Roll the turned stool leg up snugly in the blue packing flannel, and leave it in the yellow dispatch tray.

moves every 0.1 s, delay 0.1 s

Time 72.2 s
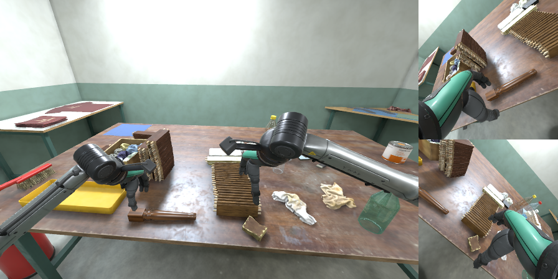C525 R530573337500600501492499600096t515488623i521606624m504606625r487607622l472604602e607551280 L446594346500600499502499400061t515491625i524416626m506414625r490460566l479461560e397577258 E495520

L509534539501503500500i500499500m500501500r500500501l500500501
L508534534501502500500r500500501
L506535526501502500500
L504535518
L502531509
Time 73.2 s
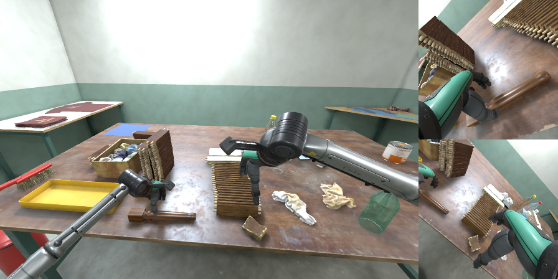C525 R530573337500600501492499600096t515488623i521606624m504606625r487607622l472604602e607551280 L450624365500600500497500400060t515491625i524416626m506416625r490460566l479461560e411584265 E495520

hold
hold
Rt500505501i500495501m500494500r500495500l500496502 L500505499
Rt500511501i500489501m500489500r500489500l500492504 L500513498500499500500
Rt500511501i500488501m500488500r500488500l500493504 L500520497
Rt500512500i500488500m500488500r500488500l500495502 L501523496500499500500
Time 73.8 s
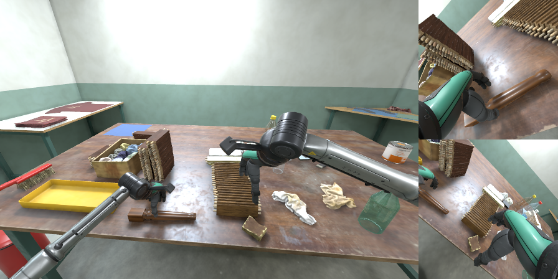C525 R530573337500600501492499600091t515494624i521599626m504600625r488601622l472600605e607551280 L450627365500600500498500400060t515491625i524416626m506416625r490460566l479461560e411586265 E495520

Rt500512500i500489500m500488500r500488500l501494503 L500521497
Rt500512500i500489500m500488500r500488500l500492503 L500516498
Rt500512500i500489500m500488500r500488500l500488502 L500509499
Rt500511500i500488500m500488500r500488500l500486501
Rt500510500i500495500m500495500r500495500l500489500
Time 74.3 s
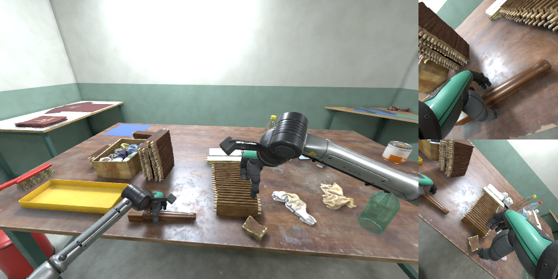C525 R530573337500600501492499600052t515513624i521580626m504580625r488581622l472587609e607551280 L450636364500600500498500400060t515491625i524416626m506416625r490460566l479461560e412588263 E495520

Rt500502500i500495500m500495500r500495500l500496500
Rt500502500l500496500
Rt500502500m500499500 L500501499
Rt501510498i500494499m500497499 L500503499
Rt500501500i500499500m500499500 L500505500
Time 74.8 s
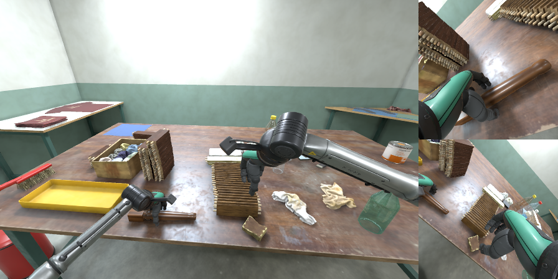C525 R530573337500600501492499600036t515521625i521571626m504572625r488572622l472575609e607551280 L450636364500600500498500400060t515491625i524416626m506416625r490460566l479461560e412588263 E495520

Ri500501500 L500505500500499500500
Ri500503500 L500499499500500500500
hold
hold
hold
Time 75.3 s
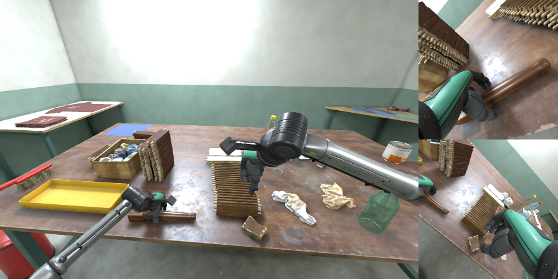C525 R530573337500600501492499600034t515522624i521571625m504571625r488572622l472574609e607551280 L450637364500600500498500400060t515491625i524416626m506416625r490460566l479461560e412589262 E495520

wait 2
L500496500
L500492500
hold
L500497500
hold
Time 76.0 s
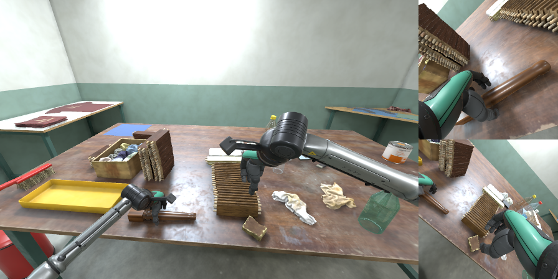C525 R530573337500600501492499600034t515522624i521571625m504571625r488572622l472574609e607551280 L450635363500600500498500400060t515491625i524416626m506416625r490460566l479461560e412588262 E495520

hold
Lt500498500i500503500m500503500
Lt500495500i500505500m500505500
Lm500505500
Lt500496500i500505500m500505500
Lt500496500i500505500m500505500
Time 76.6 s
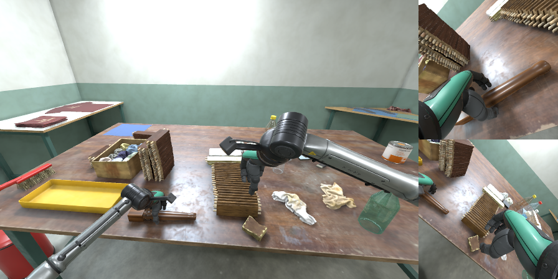C525 R530573337500600501492499600034t515522624i521571625m504571625r488572622l472574609e607551280 L450635364500600500498500400051t515487625i524420626m506420625r490460566l479461560e412588263 E495520

Lt500496500i500506500m500505500
Lt500496500i500506500m500505500
Lt500496500i500506500m500505500
Lt500496500i500506500m500505500
Lt500501500i500506500m500505500
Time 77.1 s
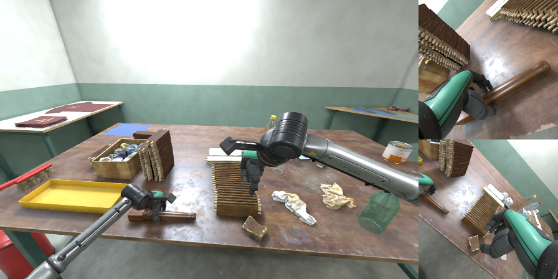C525 R530573337500600501492499600034t515522624i521571625m504571625r488572622l472574609e607551280 L450635364500600500498500400038t515482625i524429626m506428625r490460566l479461560e412588263 E495520

Li500501500m500505500
Lt500493499i499503499m500502499
Lt501480496i499508498m500505498r500500498l500500498
Lt502471492i498512496m500509496r500500497
Lt502470491i498515495m500512495r500500497l501500497
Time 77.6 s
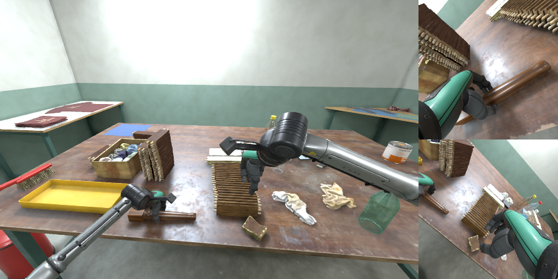C525 R530573337500600501492499600034t515522624i521571625m504571625r488572622l472574609e607551280 L450635364500600500498500400032t515480624i524433625m506432625r490460566l479461559e412588263 E495520

Li498516495m500513495r500500497
Lr500500497l501499497
Lm499513495r500500497
Lt503471491r500500497l500500498
Lr500499497l500500498
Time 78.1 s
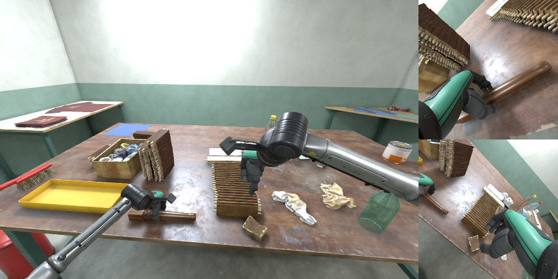C525 R530573337500600501492499600034t515522624i521571625m504571625r488572622l472574609e607551280 L450635364500600500498500400031t515478624i524433625m507432625r490460561l479460555e412588262 E495520

hold
Lr500499498l500499498
L500498500
hold
Lr500499499l500499499
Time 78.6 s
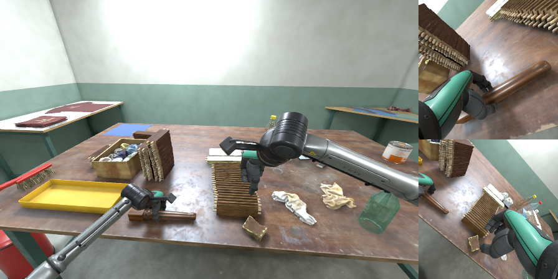C525 R530573337500600501492499600034t515522624i521571625m504571625r488572622l472574609e607551280 L450635364500600500498500400030t515478624i524433625m506432625r490459557l478459552e412588262 E495520

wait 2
L500495500r499499499
L500490499
L500483499
L500477499
L502470498
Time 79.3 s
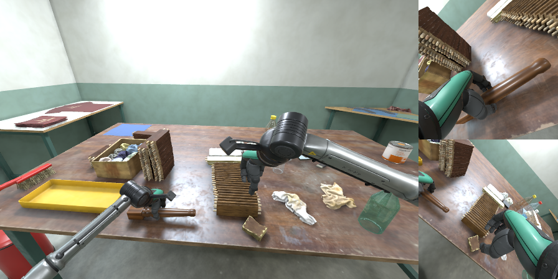C525 R530573337500600501492499600034t515522624i521571625m504571625r488572622l472574609e607551280 L450631363500600500498500400029t515478624i524434625m506433625r490458556l478458551e411587263 E495520

L505468496500499501500
L511470491
L519473487500498500500
L526478481499498500500
L533481476499497500500
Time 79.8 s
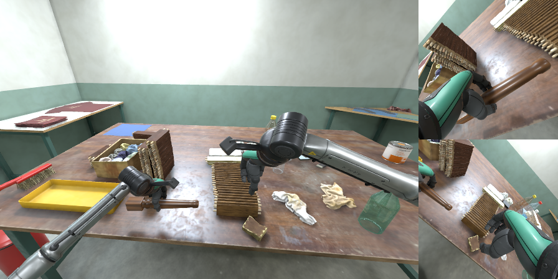C525 R530573337500600501492499600034t515522624i521571625m504571625r488572622l472574609e607551280 L455616360500600501500501400029t515478624i524434625m506433625r490458556l478458551e410585264 E495520

L537484473500497500500
L538485472500497500500
L538486473499497500500
L538486474499497501500e518502509
L533487477499497501500e517500509
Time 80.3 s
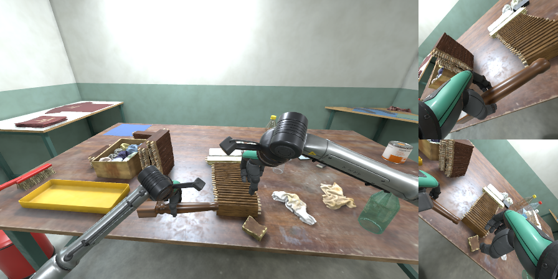C525 R530573337500600501492499600034t515522624i521571625m504571625r488572622l472574609e607551280 L474608346500600501506501400029t515478624i524434625m506433625r490458556l478458551e417588266 E495520

L527490480499498500500
L520493486
L513495491500499500500
L506497496
hold
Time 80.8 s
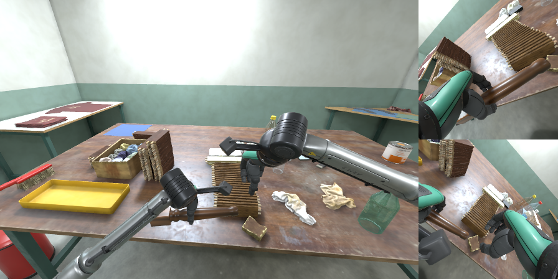C524 R530573337500600501492499600034t515522624i521571625m504571625r488572622l472574609e607551280 L487603337500600500510500400029t515478624i524434625m506433625r490458556l478458551e424589269 E495520

Lt504472491r500499500
hold
hold
B499499499
B498497496
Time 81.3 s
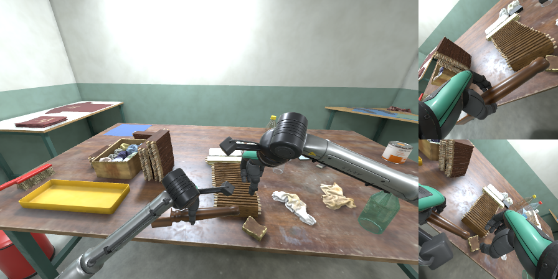C525 R530573337500600501492499600034t515522624i521571625m504571625r488572622l472574609e607551280 L488603337500600500510500400029t516478624i524434625m506433625r490457556l478458551e424589269 E495520

B496495493
B494493490
B492491487
B490489484
B489487481
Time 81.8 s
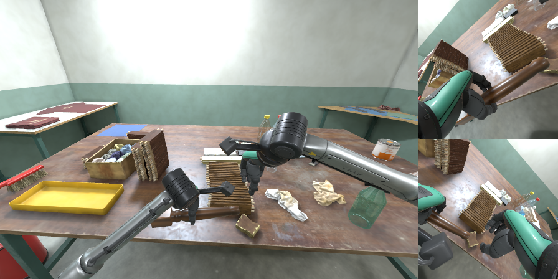C525 R530573337500600501492500600034t515522624i521571625m504571625r488572622l472574609e607551280 L488603337500600500510500400029t516478624i524434625m506433625r490457556l478458551e425589269 E495520

B487485479
B485483476
B483482473
B482480470
B480478468
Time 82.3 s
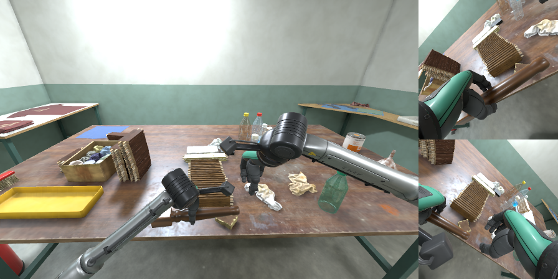C525 R530573337500600500492500600034t515522624i521571625m504571625r488572622l472574609e607551280 L488603337500600500510500400029t516478624i524434625m506433625r490457556l478458551e424589269 E495520

B479476465
B477475463
B476473461
B474472458
B473470456
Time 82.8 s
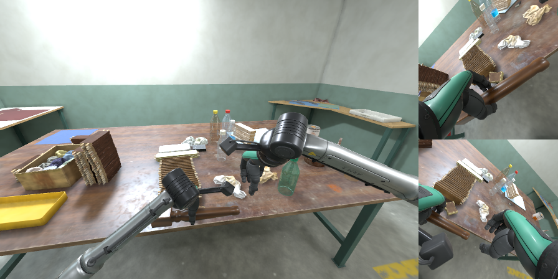C525 R530573337500600500492500600034t515522624i521571625m504571625r488572622l472574609e607551280 L488603337500600500510500400029t516478624i524434625m506433625r490457556l478458551e425589269 E495520

B471469454
B470468452
B469467450
B468465449
Lt502472492 B467464447
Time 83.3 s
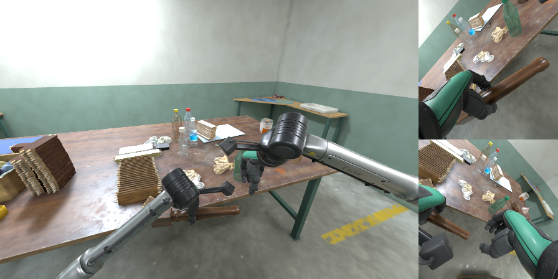C525 R530573337500600501492500600034t515522624i521571625m504571625r488572622l472574609e607551280 L488603337500600500510500400029t516478624i524434625m506433625r490457556l478458551e424589269 E495520

B466463446
B465463444
B464462443
B463461442
B463460441
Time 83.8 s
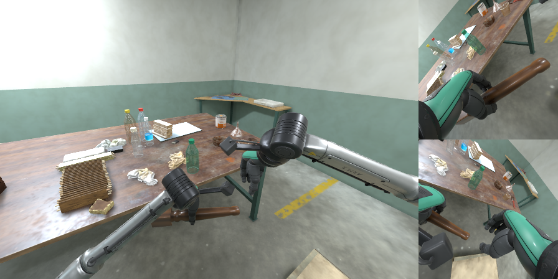C525 R530573337500600500492500600034t515522624i521571625m504571625r488572622l472574609e607551280 L488603337500600500510500400029t516478624i524434625m506433625r490457556l478458551e424589269 E495520

B462460440
B462460440
B462459439
L499498498 B461459439
B461459439
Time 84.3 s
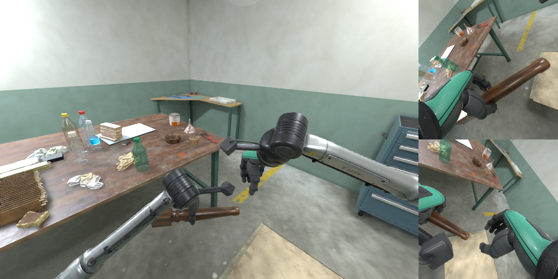C525 R530573337500600500492500600034t515522624i521571625m504571625r488572622l472574609e607551280 L488603337500600500510500400029t516478624i524434625m506433625r490457556l478458551e424589269 E495520

B461459438
B461459438
B461459439
B461459439
B462459439
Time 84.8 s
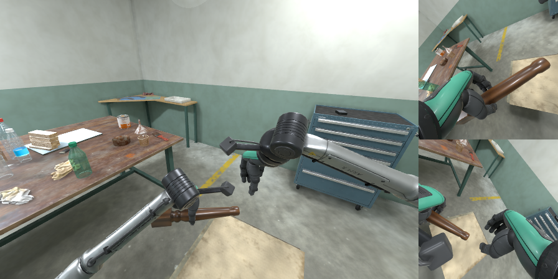C525 R530573337500600500492500600034t515522624i521571625m504571625r488572622l472574609e607551280 L488603337499600500510500400029t516478624i524434625m506433625r490457556l478458551e424589269 E495520

B462460440
B462461441
B463461441
B464461442
B465462444
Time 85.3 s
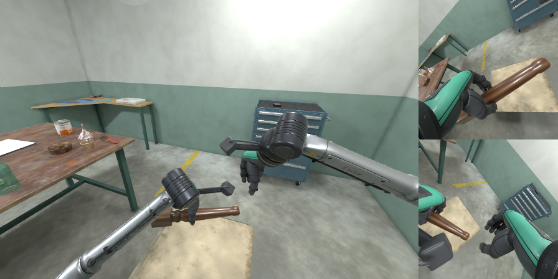C525 R530573337500600501492499600034t515522624i521571625m504571625r488572622l472574609e607551280 L488603337499600500510500400029t516478624i524434625m506433625r490457556l478458551e424589269 E495520

B466463446
B467464447
B467465448
B468467449
B470468451
